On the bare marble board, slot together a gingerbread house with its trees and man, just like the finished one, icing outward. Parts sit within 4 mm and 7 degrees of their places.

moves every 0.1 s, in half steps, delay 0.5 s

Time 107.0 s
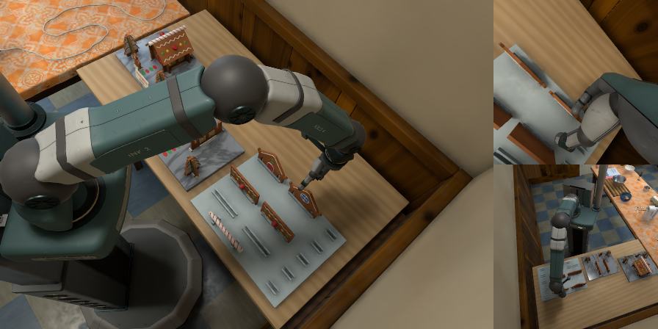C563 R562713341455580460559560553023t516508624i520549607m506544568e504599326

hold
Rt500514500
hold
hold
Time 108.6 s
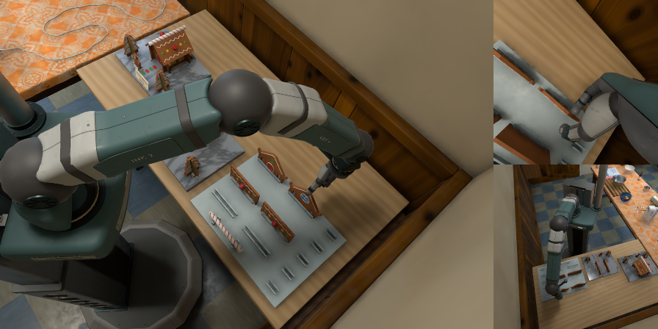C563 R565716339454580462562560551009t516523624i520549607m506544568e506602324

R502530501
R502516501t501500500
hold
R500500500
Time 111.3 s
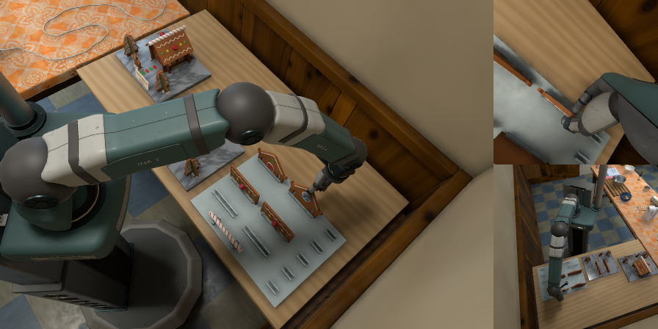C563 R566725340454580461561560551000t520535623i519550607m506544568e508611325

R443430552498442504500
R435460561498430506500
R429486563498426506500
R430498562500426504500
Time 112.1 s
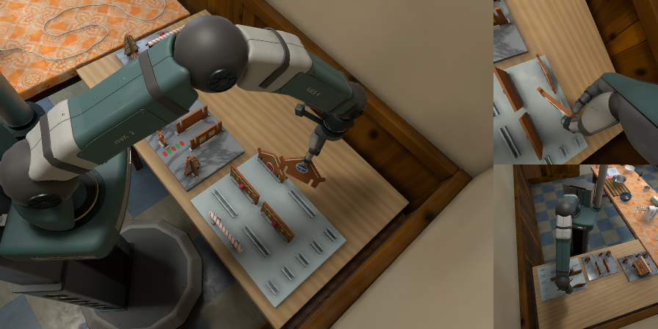C563 R555693351475579444530561573000t520535623i519550607m506544568e495585330

R431508555500426504500
R430510553500426504500
R430510553500426504500
R430510551500426504500
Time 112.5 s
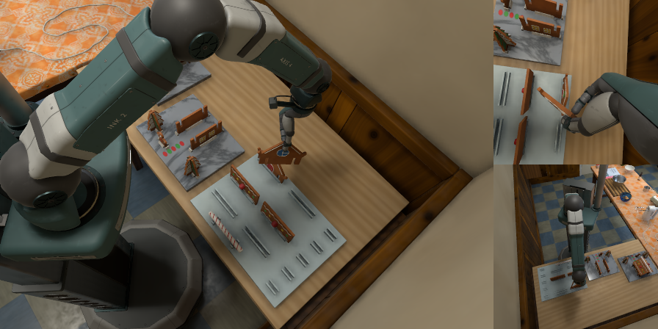C563 R541695363506579439486561578000t520535623i519550607m506544568e487579338

R433510550500426504500
R433508550499426506500
R433508550499426506500
R434510548499426506500
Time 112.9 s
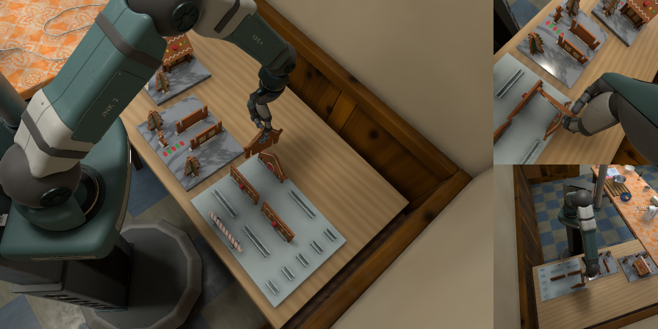C563 R527697375535580451446560559000t520535623i519550607m506544568e480576346

R434510548502426505500
R434510548502426505500
R436508549501426507500
R438510549499426508500
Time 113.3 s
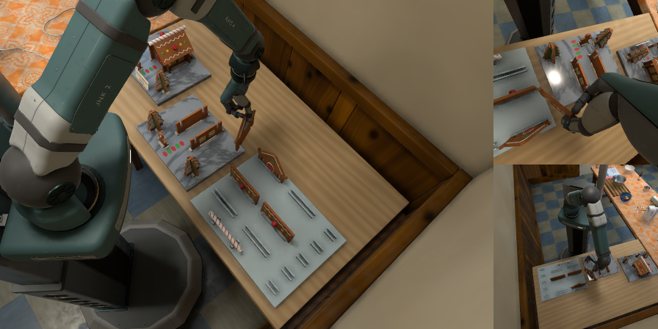C563 R513699387552582475421557522000t520535623i519550607m506544568e471574352

R444512544499434506500
R454514537502444505500
R470520524501464503500
R486524512499482502500
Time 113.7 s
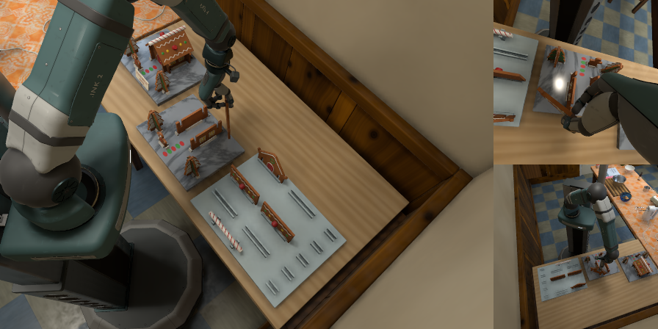C563 R501701397555584502418554484000t520535623i519550607m506544568e463573358

R497516503
hold
R501500498
hold
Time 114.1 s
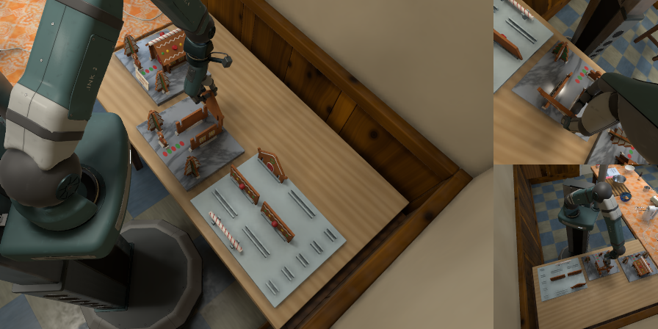C563 R487704409543586528434551445000t520535623i519550607m506544568e457575363

R501502498500500500500
R502508496500496500500
R500516496502492501500
R502530496502492501500
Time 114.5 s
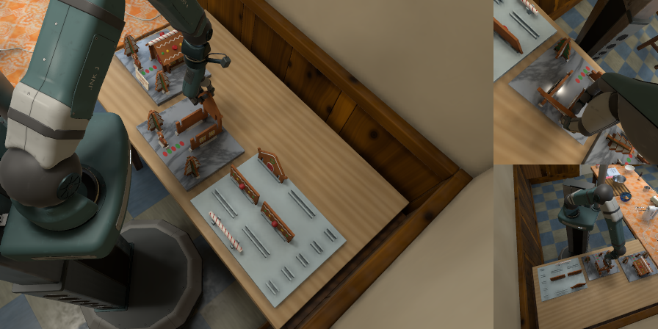C563 R486707410541586529436550442000t520535623i519550607m506544568e457577365

R501542498
R500540500
R500530500
R501522498
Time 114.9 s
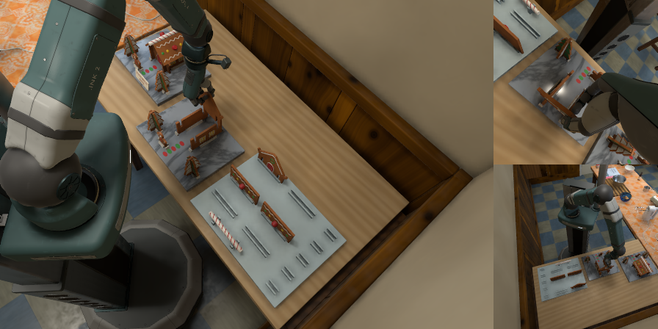C563 R487708409540587530437550441000t520535623i519550607m506544568e457577366

R501516498
R500510500
hold
R501502498
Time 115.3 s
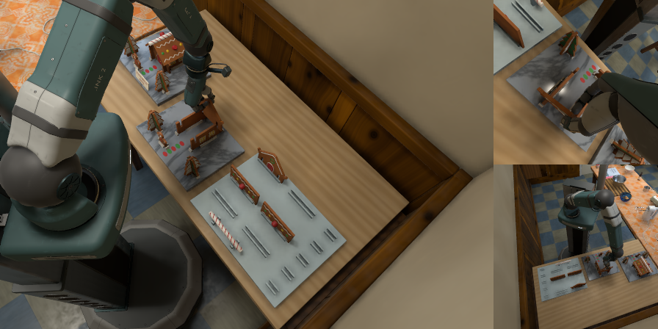C563 R487716409539586531438550439000t520535623i519550607m506544568e459582368

hold
R501500498
R500492500
R500484500
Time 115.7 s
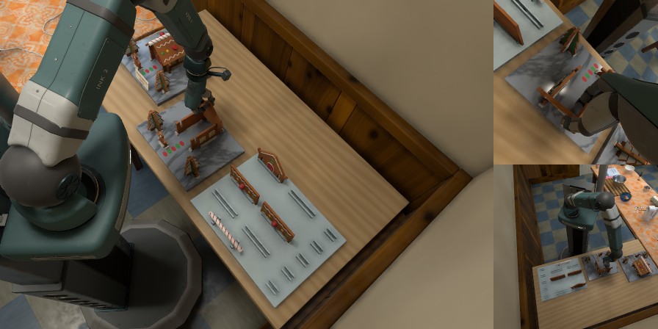C563 R487719409539586532439550439000t520535624i519550607m506544568e460585370

R500478500
R500476500
R500476500
R498476499
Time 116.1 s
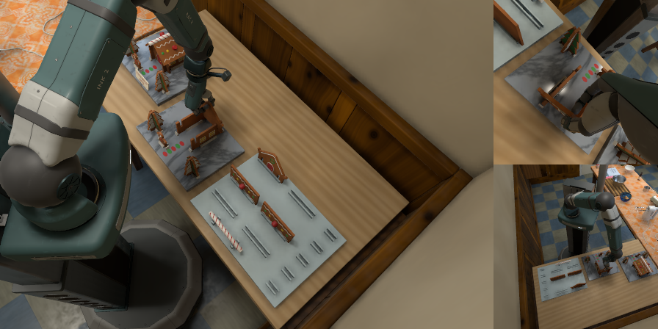C563 R487719409539586532438550439000t520535624i519550607m506544568e460585370

R499476497
R500476500
R500478500
R500482500
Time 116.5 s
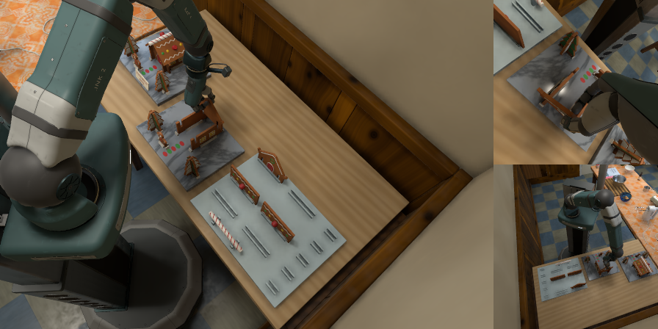C563 R487714409539586532438550439000t520535624i519550607m506544568e459582368

R500488500
hold
hold
hold
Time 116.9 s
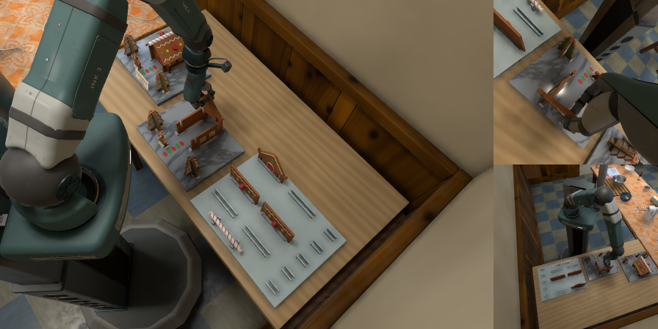C563 R487710409539586532438550439000t520535624i519550607m506544568e458579366

R500510500497500501500
R499520502495500502500
R499532502
R500540500
R501538498
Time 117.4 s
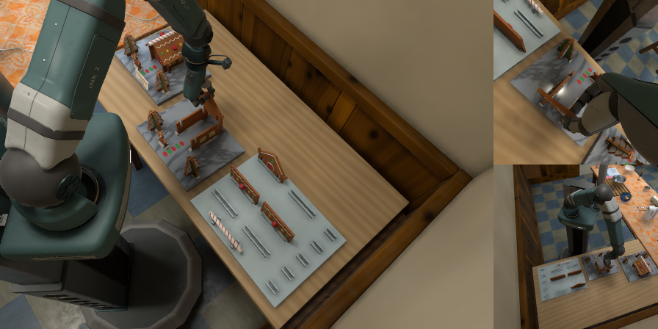C563 R487708409539586532438550439000t520535624i519550607m506544568e457577365

R501528498
R500520500
R500516500
R500508500
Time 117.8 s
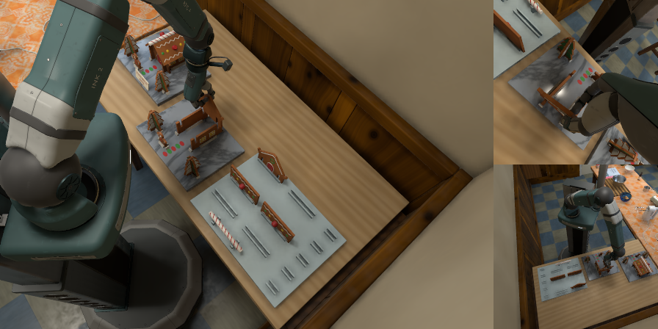C563 R486711409538588529438548438000t520535624i519550607m506544568e458580367

R501502498
hold
hold
R501508498
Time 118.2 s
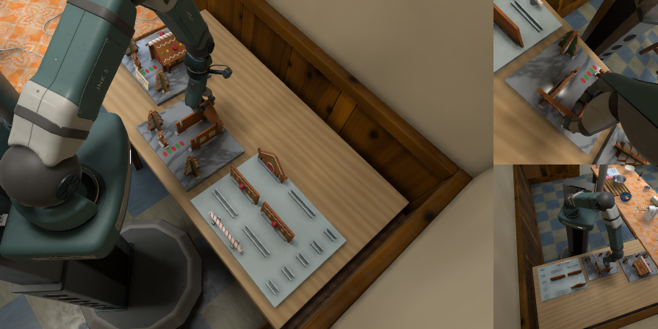C563 R487718409538588530438548438000t520535624i519550607m506544568e460585370

R504518495
R504522495500502500500
R503522497
R501520498
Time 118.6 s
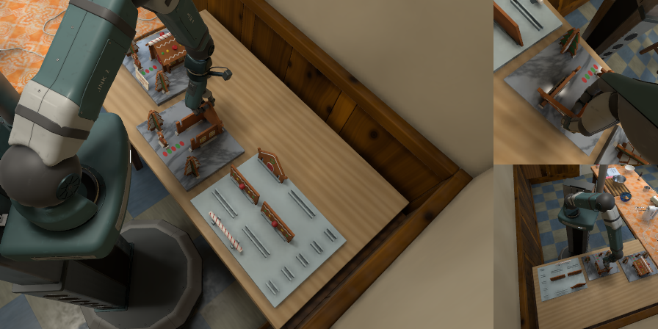C563 R487719409538588530438548438000t520535624i519550607m506544568e460586371

R501518498
R501510498
hold
hold
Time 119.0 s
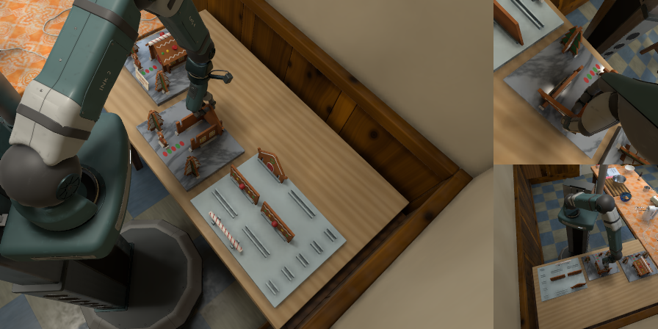C563 R487722408538588529438548438000t520535624i519550607m506544568e461588371

R500502500t500496501
hold
hold
Rt500498500
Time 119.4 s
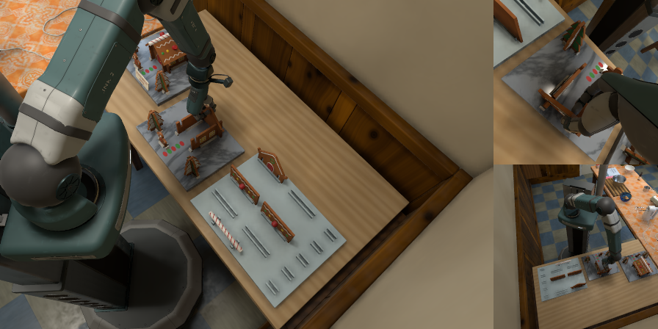C563 R488726408539588529437548439000t520535624i519550607m506544568e462590373

Rt500497500
hold
Rt500496501
Rt500496501
hold
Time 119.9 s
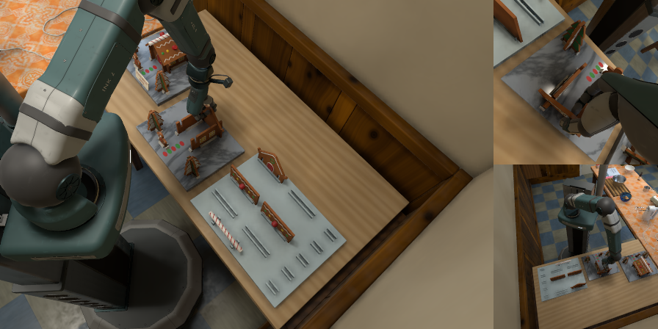C563 R487726408539588529437548439000t520532624i520549607m506544568e462590373

Rt500497500
hold
Rt500498500
Rt495483499
R499488497
R497474497
R500452496500504500500
R505438493499512497500t500498500
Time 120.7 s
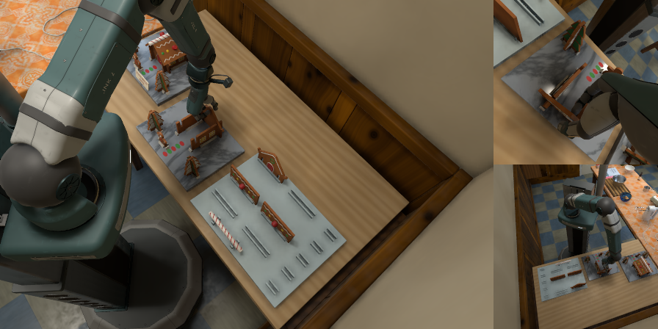C563 R487726408539588529437548439007t520525625i520549607m506544568e462590373

R521452487500534496500
R534476477499558493500
R541494474499570491500
R543498475499572491500
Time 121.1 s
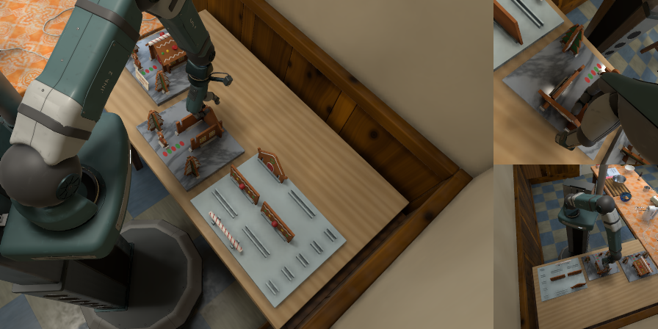C563 R487722408539587529437548439022t515509624i520549607m506544568e461588372

R543498475499572493500
R541498474499572493500
R543500475499572493500
R543498475499572493500
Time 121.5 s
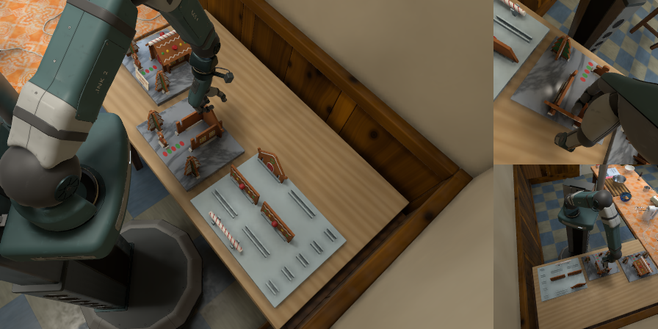C563 R493714404549586516424551459024t516508624i520549607m506544568e462582367

R543498475499572493500
R546498474501572494500
R547500472501572494500
R546498474501572494500
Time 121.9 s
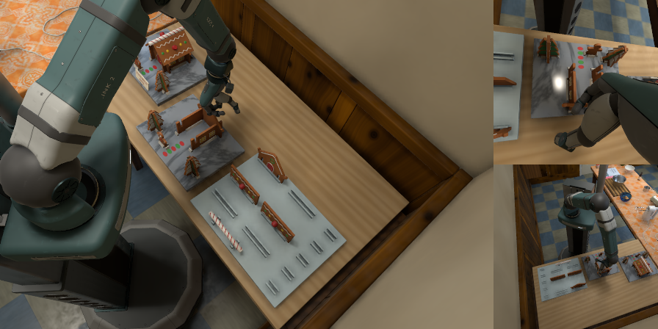C563 R502714397555583487417555502024t516508624i520549607m506544568e467583364

R544498473501572494500
R545498471501572494500
R546498469500572496500
R547498470500572496500
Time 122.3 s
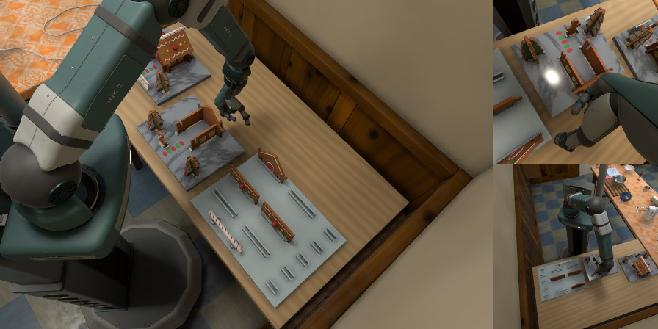C563 R511713391544580460432559542024t516508624i520549607m506544568e473585361

R546498469500572496500
R546496468500572496500
R545496467500572496500
R545498467502572496500
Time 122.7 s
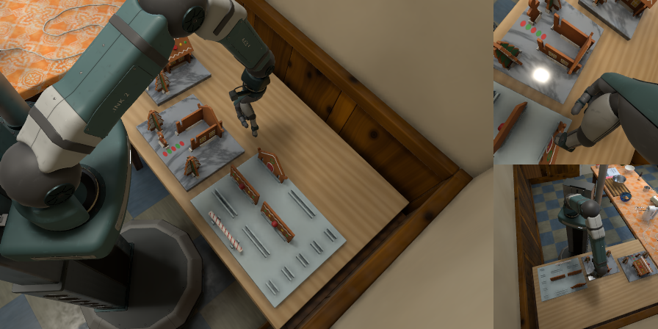C563 R520713384521579442465562570024t516508624i520549607m506544568e480587357

R545498465502572496500
R544498464502570496500
R540502467502566496500
R534506471502560496500
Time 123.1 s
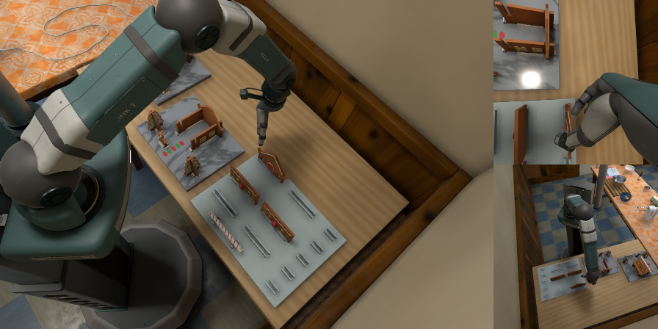C563 R527712378495578438501562578024t516508624i520549607m506544568e486588351

R524514480501540498500
R511520489501518498500
R503516497501506498500
R500506500
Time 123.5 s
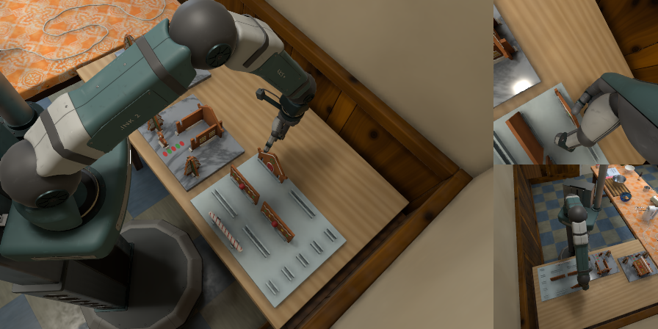C563 R537712371464579451546561564024t516508624i520549607m506544568e491590345

hold
hold
hold
Rt500514500
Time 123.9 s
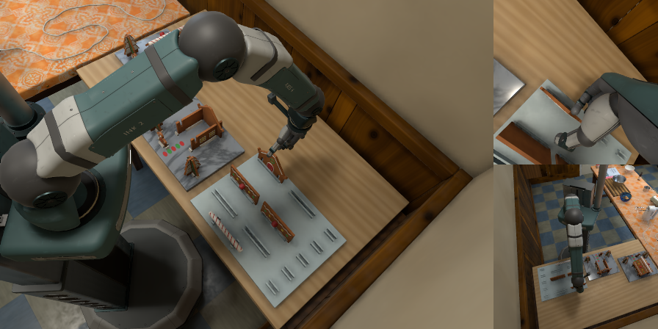C563 R540715368454580461561560551024t516508624i520549607m506544568e495592341

hold
Rt500512500
hold
Rt500503500
hold
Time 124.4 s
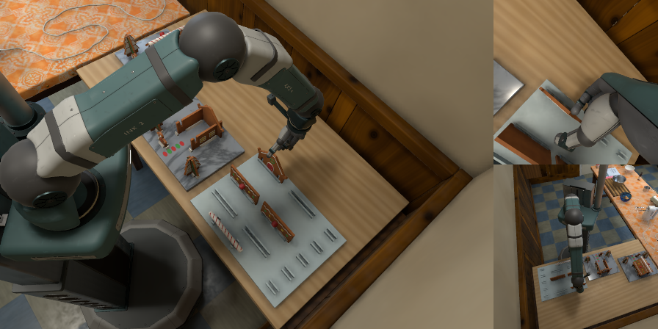C563 R540716368454580462562560551023t516508624i520549607m506544568e495592341

hold
Rt500499500
Rt500499500
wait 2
R504512502t500498500
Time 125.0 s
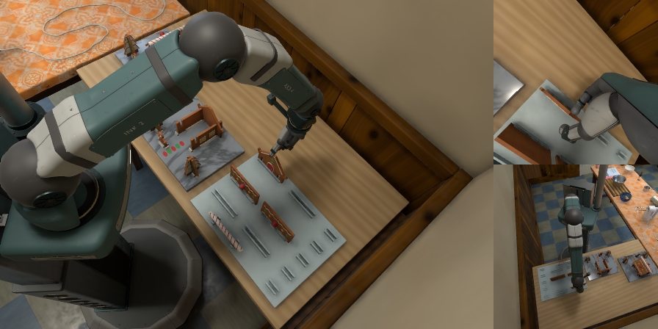C563 R540716368454580462562560551008t516523624i520549607m506544568e495592341

R507524505
R505538504t500497500
R504546502
R502542501500498500500
R504530502
R503516503t501500500
